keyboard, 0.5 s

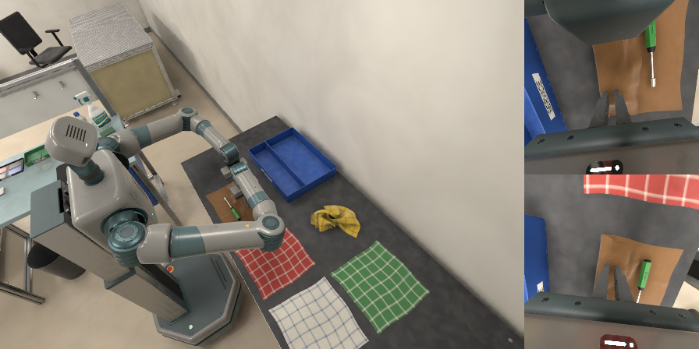R -211 1117 738, 0 100 1, -86 0 -51, 13. L -266 1117 857, 0 100 0, -86 0 -51, 13. Base. Camera 1150, -10 77 63, 99 13 0

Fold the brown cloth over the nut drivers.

R> d11 w6 L> d10 r1 w5
